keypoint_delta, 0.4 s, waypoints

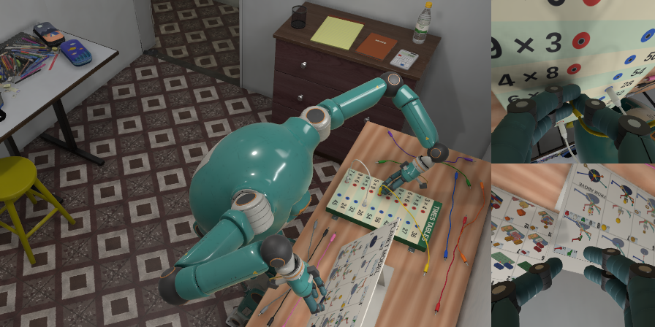R 189 1113 601, 50 87 -4, -1 5 100, 22, tips 0 -20 145, 12 19 147, -12 19 147. L 528 1376 1194, -65 75 -8, -34 -39 -86, 0, tips 0 8 145, 12 -1 145, -12 -8 147. Base. Camera 2193, 0 72 69, 100 0 0

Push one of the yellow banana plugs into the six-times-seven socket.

R500500501500499499500499499t500500500i500500500m500500500 L499500499500500500500500500t500490495i500506497m500509496 B500500500
